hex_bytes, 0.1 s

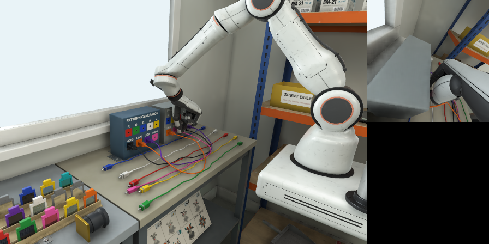R 13 365 1043, -8 99 12, 79 -1 61, 0, tips 18 58 176, 25 78 180, 9 64 89, -14 60 80, -31 59 73. Base. Camera 427, 2 30 95, 100 -6 0

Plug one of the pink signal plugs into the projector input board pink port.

800800800800800800FFF800800800800800800800800800800800800800800800800800800
